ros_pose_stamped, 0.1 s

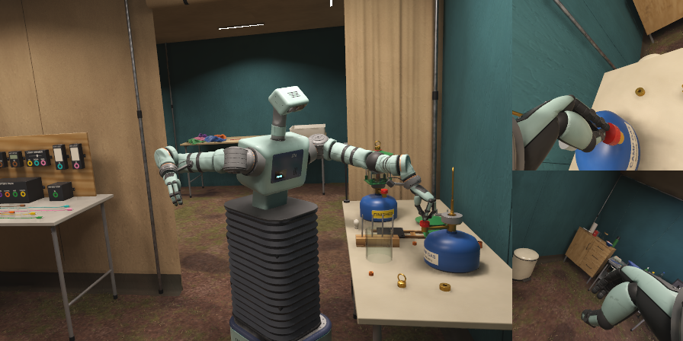R 189 -579 303, 35 5 -93, 75 -61 25, 29, tips 12 18 104, 17 60 105, 4 60 105. L 707 94 182, 0 0 -100, -100 -6 0, 0, tips 10 -37 101, 20 -41 105, 2 -42 106. Base. Camera 1381 -1189 638, -77 61 -18, 63 77 -7
right_pose: {position: {x: 0.1888, y: -0.5791, z: 0.3029}, orientation: {x: 0.879, y: 0.440, z: 0.172, w: 0.056}}
right_gripper: {position: 0.0294}
right_thumb: {thumb_x: 0.0123, thumb_y: 0.0184, thumb_z: 0.1041}
right_index: {index_x: 0.0174, index_y: 0.0604, index_z: 0.1052}
right_middle: {middle_x: 0.0035, middle_y: 0.0605, middle_z: 0.1048}
left_pose: {position: {x: 0.7071, y: 0.0942, z: 0.1820}, orientation: {x: -0.727, y: 0.687, z: 0.002, w: 0.000}}
left_gripper: {position: 0.0000}
left_thumb: {thumb_x: 0.0105, thumb_y: -0.0368, thumb_z: 0.1006}
left_index: {index_x: 0.0205, index_y: -0.0414, index_z: 0.1054}
left_middle: {middle_x: 0.0018, middle_y: -0.0418, middle_z: 0.1056}
base: {forward: 0.0000, left: 0.0000, turn_left: 0.000}

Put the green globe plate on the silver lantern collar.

right_pose: {position: {x: 0.1886, y: -0.5792, z: 0.3024}, orientation: {x: 0.879, y: 0.440, z: 0.173, w: 0.056}}
right_gripper: {position: 0.0298}
right_thumb: {thumb_x: 0.0124, thumb_y: 0.0182, thumb_z: 0.1041}
right_index: {index_x: 0.0173, index_y: 0.0606, index_z: 0.1052}
right_middle: {middle_x: 0.0036, middle_y: 0.0600, middle_z: 0.1049}
left_pose: {position: {x: 0.7069, y: 0.0943, z: 0.1818}, orientation: {x: -0.727, y: 0.687, z: 0.002, w: 0.000}}
left_thumb: {thumb_x: 0.0095, thumb_y: -0.0418, thumb_z: 0.0996}
left_index: {index_x: 0.0194, index_y: -0.0374, index_z: 0.1044}
left_middle: {middle_x: 0.0028, middle_y: -0.0398, middle_z: 0.1046}
base: {forward: 0.0001, left: -0.0001, turn_left: 0.000}
